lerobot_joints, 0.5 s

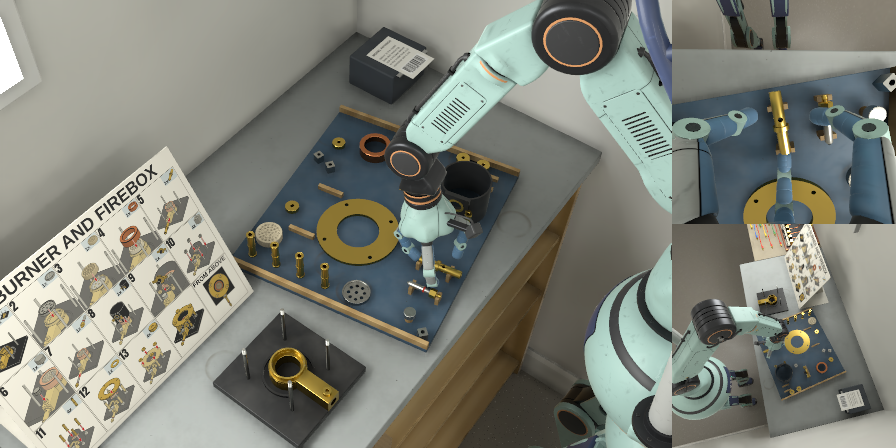R joints -15 32 116 3 40 -48, 356 113 36, -24 0 -97, 47 87 -12, 63, tips 0 -41 143, 35 20 143, -32 19 142. Torso joints 308. Base. Camera -48 901 1229, 39 -49 -78, -79 -61 0
{"j1.pos": -14.9, "j2.pos": 31.8, "j3.pos": 116.4, "j4.pos": 3.1, "j5.pos": 40.3, "j6.pos": -48.3, "grip.pos": 44, "thumb_x.pos": 0.0, "thumb_y.pos": -41.2, "thumb_z.pos": 143.1, "index_x.pos": 35.0, "index_y.pos": 20.3, "index_z.pos": 143.3, "middle_x.pos": -31.6, "middle_y.pos": 18.7, "middle_z.pos": 142.1, "t1.pos": 307.6, "forward.pos": 0.0, "left.pos": 0.0, "turn_left.pos": 0.0}

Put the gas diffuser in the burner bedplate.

{"j1.pos": -14.5, "j2.pos": 32.7, "j3.pos": 114.8, "j4.pos": 3.0, "j5.pos": 41.5, "j6.pos": -48.4, "grip.pos": 43, "thumb_x.pos": 0.0, "thumb_y.pos": -41.3, "thumb_z.pos": 143.1, "index_x.pos": 35.3, "index_y.pos": 20.4, "index_z.pos": 143.3, "middle_x.pos": -30.2, "middle_y.pos": 15.2, "middle_z.pos": 141.8, "t1.pos": 307.6, "forward.pos": 0.1, "left.pos": 0.0, "turn_left.pos": 0.0}
